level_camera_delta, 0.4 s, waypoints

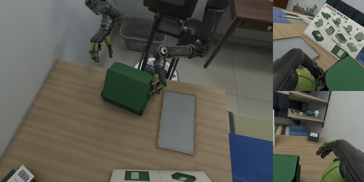R -150 589 491, 10 79 -60, -66 -40 -63, 71, tips 15 4 125, 24 90 126, 6 90 126, -10 40 66, -22 39 59. L 79 683 347, -66 41 -63, -69 0 72, 0, tips 15 -36 124, 24 -52 126, 6 -50 123, -10 -43 56, -22 -42 51. Base. Camera 798, 2 89 46, 100 -2 0

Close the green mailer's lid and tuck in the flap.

R522484474526482507508t500496500i500504500m500504500r500500499l500500500 L499502501501501500500t500486495i498508496m500501500r500501500l501501501 B500500500
